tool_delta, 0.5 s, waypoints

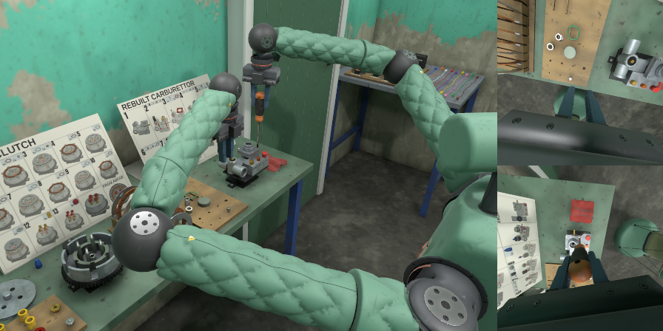R 48 514 1250, 0 100 0, 94 0 -35, 31. L -55 600 1044, 0 100 0, 62 0 79, 21. Base. Camera 1626, 1 52 86, 100 -2 0

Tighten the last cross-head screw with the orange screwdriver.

R496501506500499631469 L500500500 B500500500
